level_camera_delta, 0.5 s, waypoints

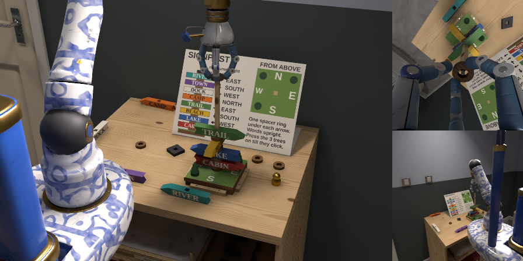R 47 561 1245, -1 99 -12, 12 12 99, 28, tips 0 -18 143, 22 9 145, -22 9 145. Base. Camera 1666, -1 51 86, 100 2 0

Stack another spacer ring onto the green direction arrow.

R500543499526499497485i490498497m510499497 B500500500
